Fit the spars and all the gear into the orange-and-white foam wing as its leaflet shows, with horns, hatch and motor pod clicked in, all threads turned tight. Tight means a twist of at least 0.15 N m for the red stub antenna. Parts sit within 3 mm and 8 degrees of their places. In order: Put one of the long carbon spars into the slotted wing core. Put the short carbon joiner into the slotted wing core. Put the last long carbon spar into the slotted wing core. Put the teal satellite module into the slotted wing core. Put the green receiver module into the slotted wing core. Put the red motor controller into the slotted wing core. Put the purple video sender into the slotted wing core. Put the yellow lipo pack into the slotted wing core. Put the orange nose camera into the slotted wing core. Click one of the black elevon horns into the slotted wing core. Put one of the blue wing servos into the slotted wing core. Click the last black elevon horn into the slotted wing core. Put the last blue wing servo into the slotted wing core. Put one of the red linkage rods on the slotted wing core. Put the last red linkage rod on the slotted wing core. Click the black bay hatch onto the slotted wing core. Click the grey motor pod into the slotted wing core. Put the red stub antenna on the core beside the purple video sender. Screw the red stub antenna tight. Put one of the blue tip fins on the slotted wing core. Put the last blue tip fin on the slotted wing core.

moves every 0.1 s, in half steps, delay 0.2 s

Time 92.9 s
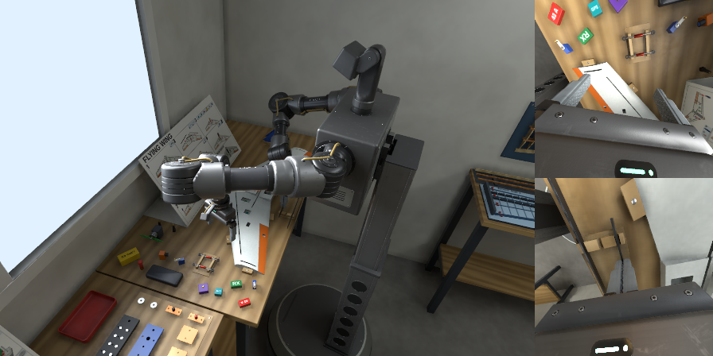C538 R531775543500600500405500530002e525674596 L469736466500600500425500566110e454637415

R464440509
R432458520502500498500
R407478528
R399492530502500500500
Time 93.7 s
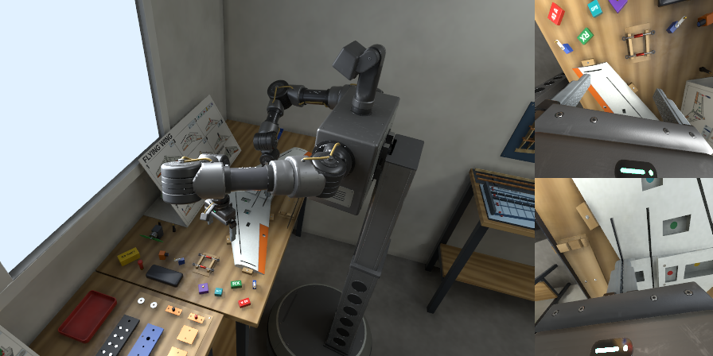C538 R511764550501600501405501530002e522661598 L469736466500600500425500566110e454637415

R476516507
hold
R498500502
hold
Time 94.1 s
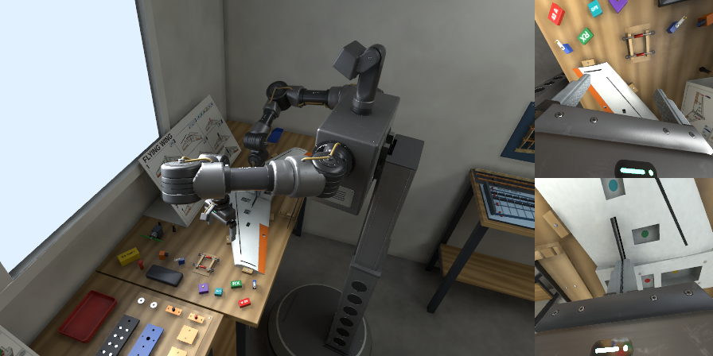C538 R500767553501600502405500530002e521661596 L469736466500600500425500566110e454637415

hold
R500504498
R500506500
R502508500
R502508500
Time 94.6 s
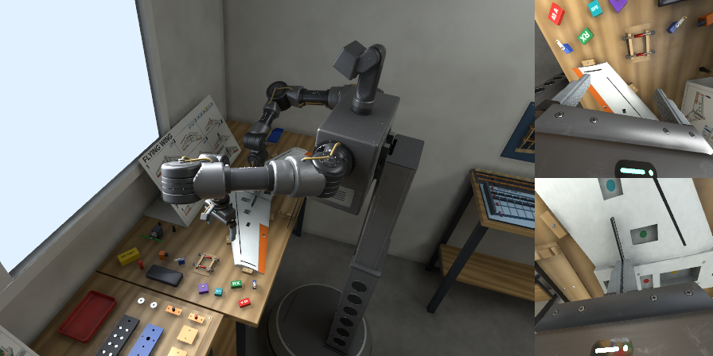C538 R500767553500600502405500530002e521661596 L469736466500600500425500566110e454637415

R502508500502500498500
R500506500
R500506500
R500506500
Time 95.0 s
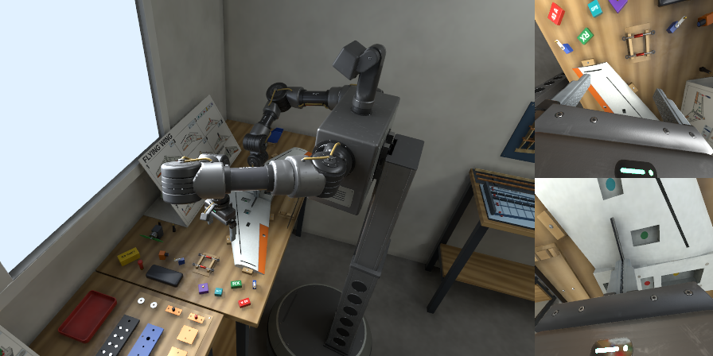C538 R500769553500600502405500530002e521663595 L469736466500600500425500566110e454637415

R500506500498500502500
R500506500
R502506500
R502506500498500500500
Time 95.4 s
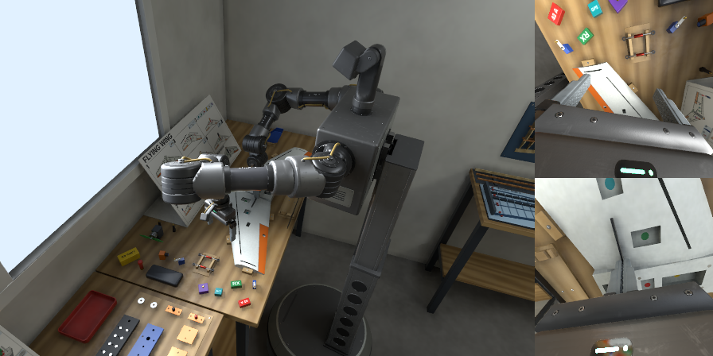C538 R500770553501600503405500530002e521664594 L469736466500600500425500566110e454637415

R500504500
R500502500496500500500
R500502500
hold
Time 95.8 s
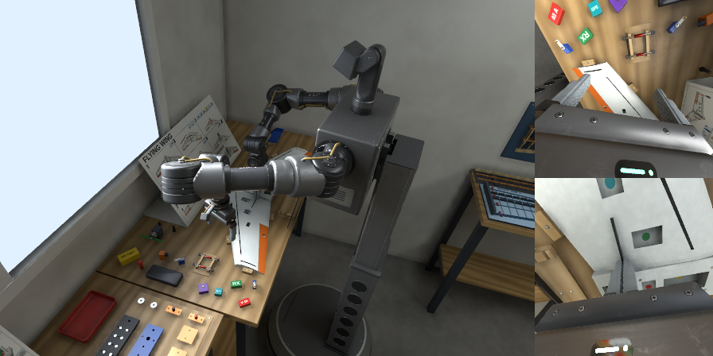C538 R500772553501600501405500530002e521665595 L469736466500600500425500566110e454637415

hold
hold
R500500500500500500510
hold
hold
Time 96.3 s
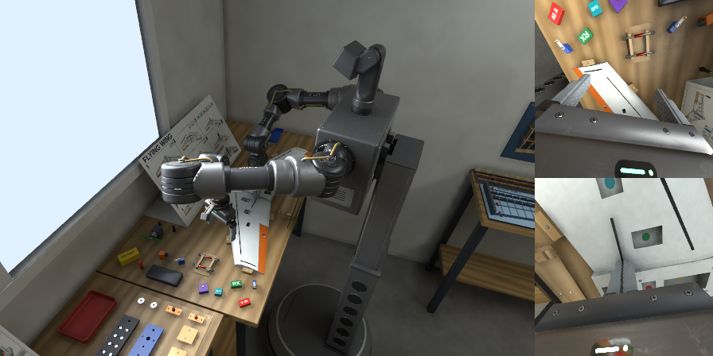C538 R500772553500600500405500530002e522665596 L469736466500600500425500566110e454637415

hold
hold
hold
R514480490
R533462477500500500503
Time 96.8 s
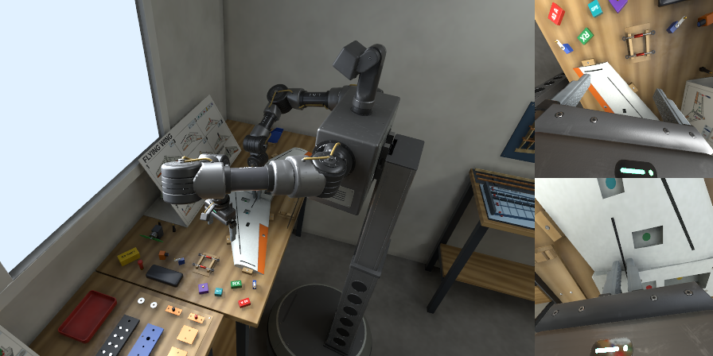C538 R500772553500600500405500530012e522665596 L469736466500600500425500566110e454637415

R557458459
R575472446
R585486438
R587494438
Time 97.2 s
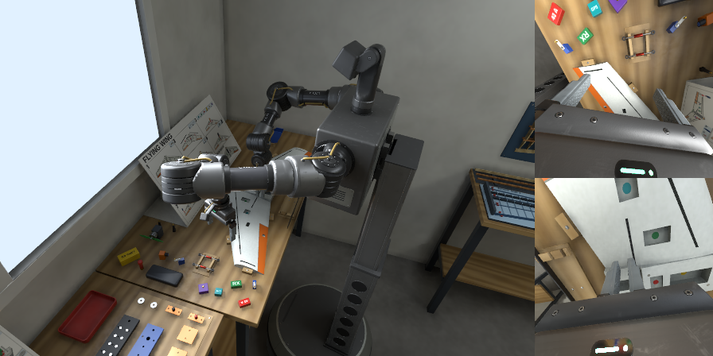C538 R506766549500600500405500530015e521662596 L469737466500600500425500566110e454637415

R585500440e483520448
R585504440
R583508442
R575512446
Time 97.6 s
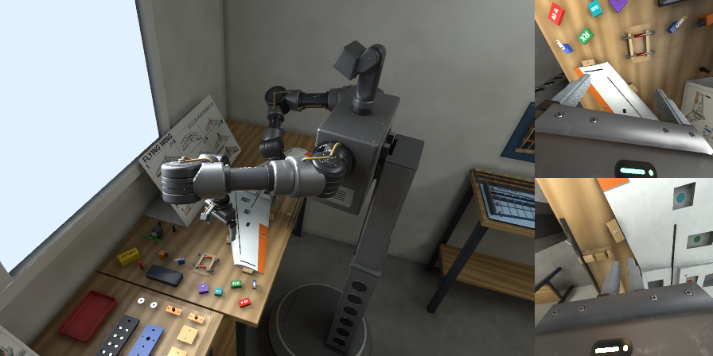C538 R522764536500600500405500530015e519665589 L469736466500600500425500566110e454637415

R557520459
R539524471
R522518485
hold
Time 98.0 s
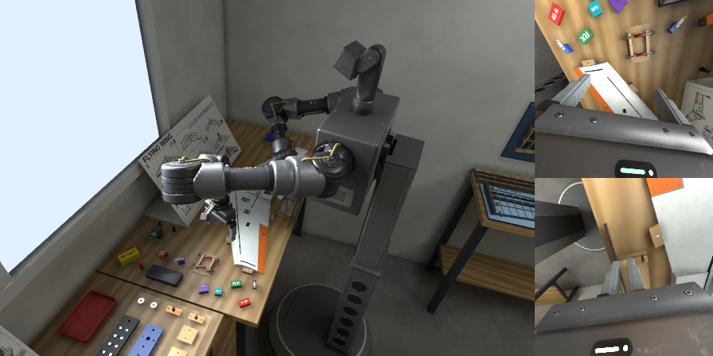C538 R537767526500600500405500530015e517672577 L469736466500600500425500566110e454637415

hold
hold
R500514502
R500526504
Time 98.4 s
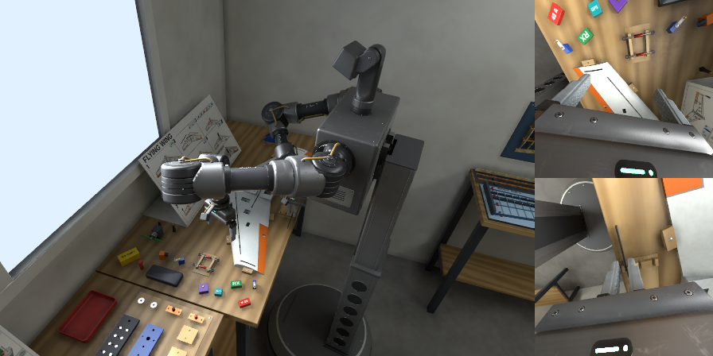C538 R540769524500600500405500530015e517675575 L469736466500600500425500566110e454637415

R500530506
R500522504
R500514502
hold
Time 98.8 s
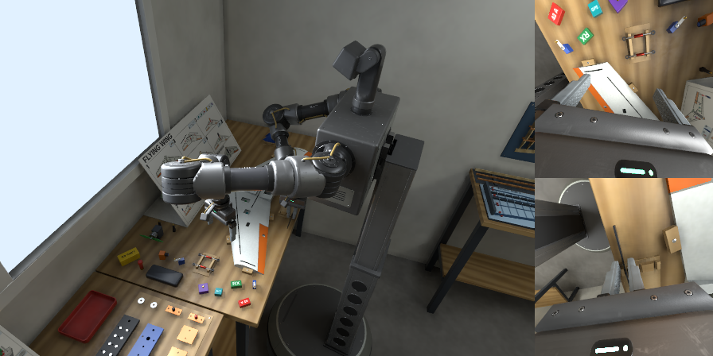C538 R539774524500600500405500530015e518678576 L469736466500600500425500566110e454637415

hold
R500498500500500500485
hold
R500500500
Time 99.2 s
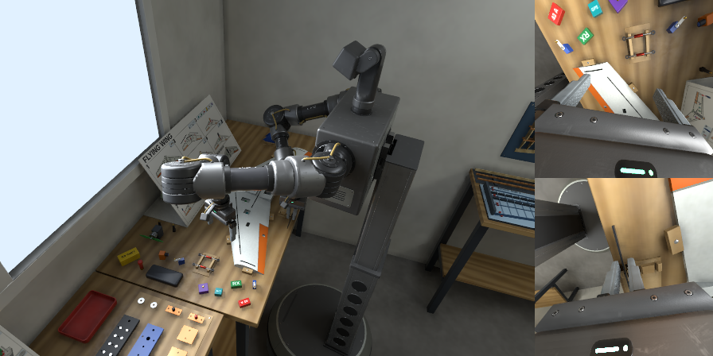C538 R539775524500600500405500530015e519679576 L469736466500600500425500566110e454637415

hold
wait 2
R500470500500502502500
R498444500500506502500
R490440502500518500500
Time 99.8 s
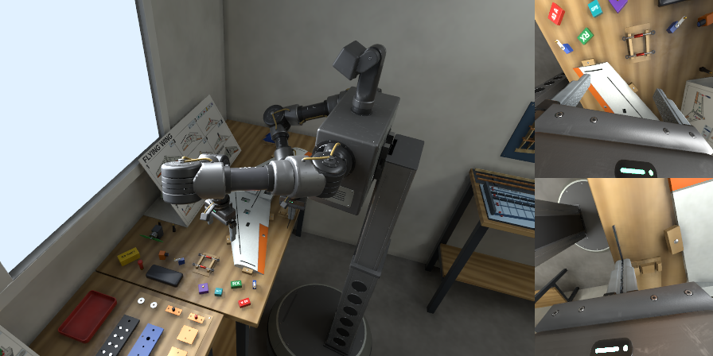C538 R539775524501600500405500530002e519679576 L469736466500600500425500566110e454637415

R482458504500534498500
R468472509500550498500
R456480515500558500500
R448486517500564500500e501478524
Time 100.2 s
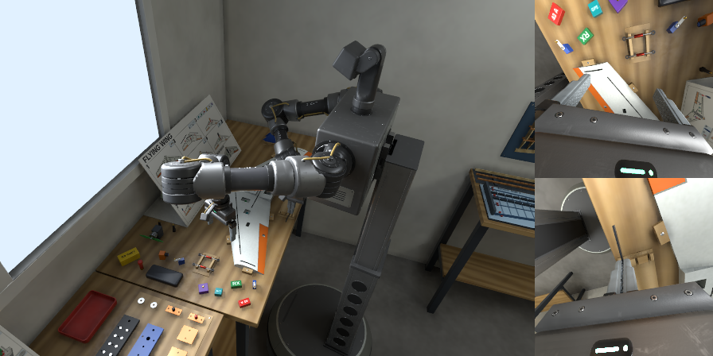C538 R538766525500600500407500538002e516672577 L469736466500600500425500566110e454637415

R442488519502568500500e501480524
R438490517500570500500e503482524
R440494517500570502500
R440496517500570502500
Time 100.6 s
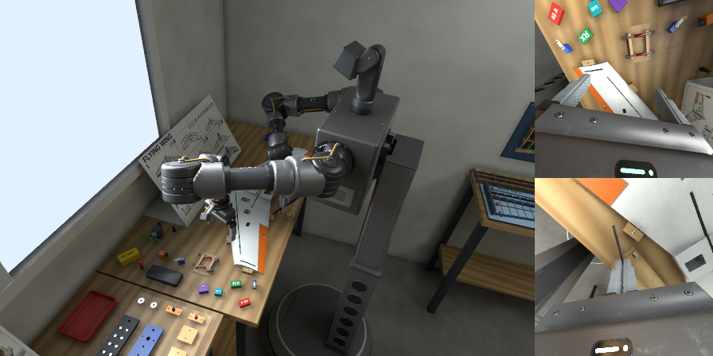C538 R528762528500600500435500576002e517667582 L469736466500600500425500566110e454637415

R440498521500570500500
R440498519500570500500
R440498519500572500500
R440498517500570500500
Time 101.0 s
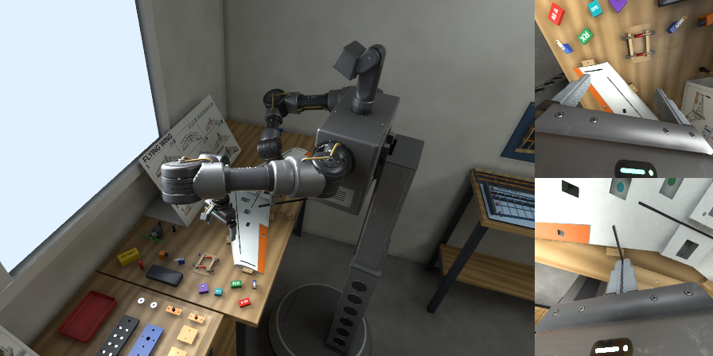C538 R516761532500600500478500598002e518666586 L469736466500600500425500566110e454637415

R440500517500570500500
R440502519502570502500
R440502519502570502500e498500494
R440502519500570500500e492484490
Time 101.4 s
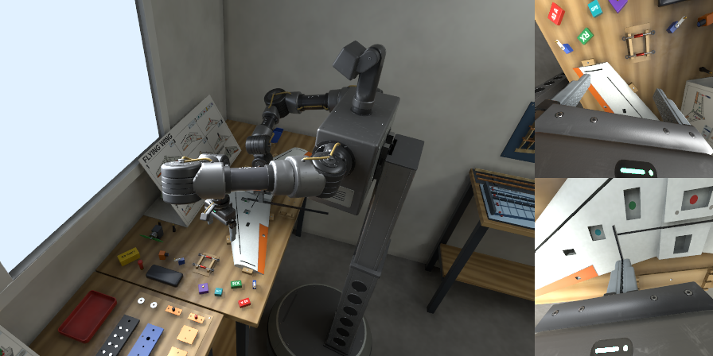C538 R503760535500600500528500596002e519666588 L469736466500600500425500566110e454637415

R438502517500572500500e490486484
R438504517500572502500e494498486
R442506517500568502500
R446510517500564500500
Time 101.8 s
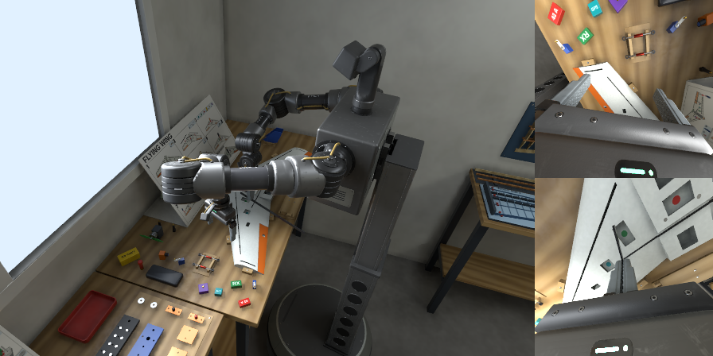C538 R491761539501600500570500571002e518665586 L469736466500600500425500566110e454637415

R452514515500558500500
R462518511500552500500
R472520507500544502500
R484514504500526502500
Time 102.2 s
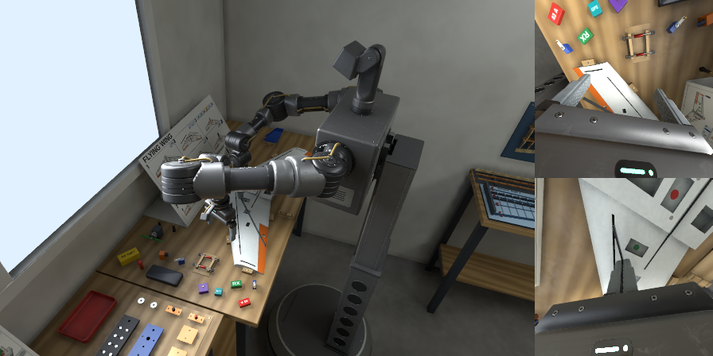C538 R480763543501600500594499534002e517668582 L469736466500600500425500566110e454637415

hold
R500500502500502500500
hold
hold
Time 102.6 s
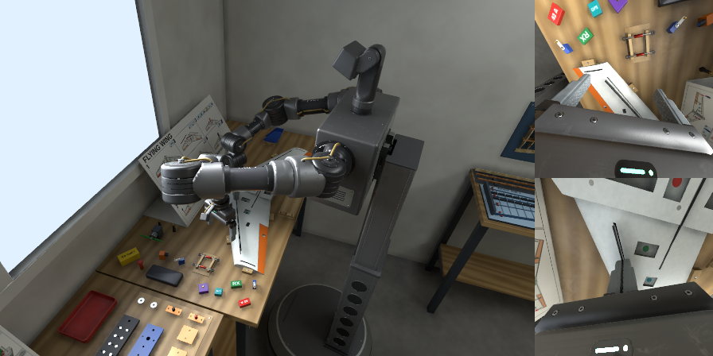C538 R476766544500600500599500514002e517671580 L469736466500600500425500566110e454637415

R500502500
R500506500
R500508500
R500508500
R500508500
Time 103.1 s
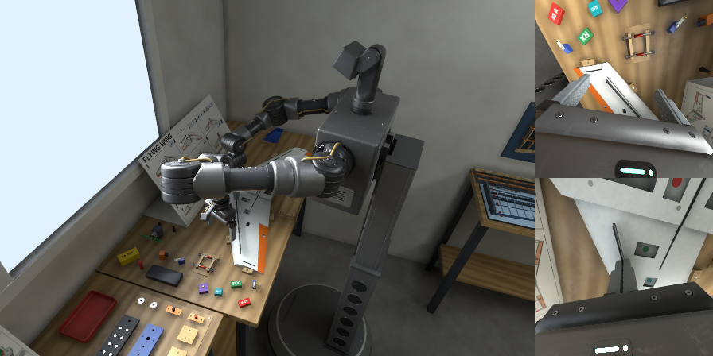C538 R476766544500600500599500513002e517671580 L469736466500600500425500566110e454637415

R500506500
R500506500
R500506500
R502506500
